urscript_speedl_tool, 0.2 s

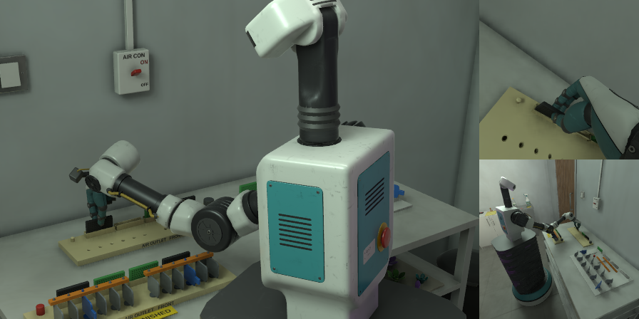R -333 765 1591, -2 100 2, -55 -3 84, 2, tips 14 38 124, 21 54 126, 5 55 125, -10 43 56, -22 42 51. Base. Camera 822, 1 35 94, 100 -2 0

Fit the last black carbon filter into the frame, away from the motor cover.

speedl(in_tool([-0.002, -0.004, 0.029, -0.01, 0.01, 0.00]), a=5)
rq_move(255)
set_thumb([0.000, 0.006, -0.003])
set_index([-0.001, -0.005, -0.003])
set_middle([-0.001, -0.005, 0.000])
set_ring([0.000, 0.000, 0.000])
set_little([0.000, 0.000, 0.000])
set_base([0.000, 0.000, 0.00])
